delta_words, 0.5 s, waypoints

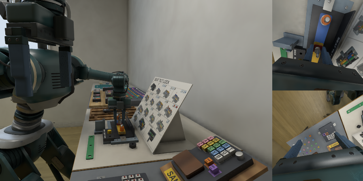R -157 34 304, 0 100 0, 9 0 100, 110. L -82 284 824, 0 100 -1, 97 0 22, 27. Base. Camera 332, 0 15 99, 100 -1 0

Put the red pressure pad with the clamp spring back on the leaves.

R right 0 L down 1 open 11
